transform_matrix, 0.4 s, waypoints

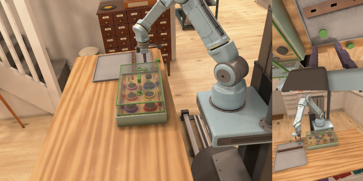R 433 -349 95, 0 0 -100, 1 -100 0, 42. Base. Camera 436 912 760, 5 -82 -57, -99 2 -11
matrix: 1.000 0.006 0.000 0.433 0.006 -1.000 0.001 -0.349 0.000 -0.001 -1.000 0.095; gripper: 0.042
base: 0.000 0.000 0.000

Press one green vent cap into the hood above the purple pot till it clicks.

matrix: 1.000 0.004 0.001 0.433 0.004 -1.000 -0.003 -0.353 0.001 0.003 -1.000 0.052
